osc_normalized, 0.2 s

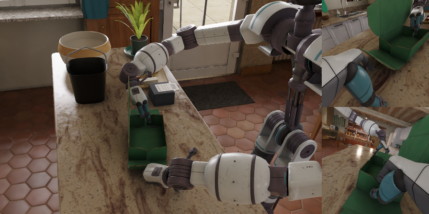R 598 -180 35, -24 40 -89, 23 91 35, 0, tips 23 47 153, 25 67 155, 9 56 77. L 652 212 25, -31 -30 -90, -75 66 4, 63, tips 21 -1 153, 22 -115 155, 9 -55 92. Base. Camera 947 1042 938, -27 -79 -55, -95 30 3

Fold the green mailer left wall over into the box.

[0.000, 0.000, 0.000, 0.000, 0.000, 0.000, 1.00, 0.000, 0.000, 0.000, 0.000, 0.000, 0.000, 0.000, 0.000, 0.000, 0.004, -0.057, 0.020, -0.018, -0.069, -0.098, 0.02, 0.003, -0.029, 0.003, 0.001, 0.027, 0.001, 0.000, 0.000, 0.000, 0.000, 0.000, 0.000]
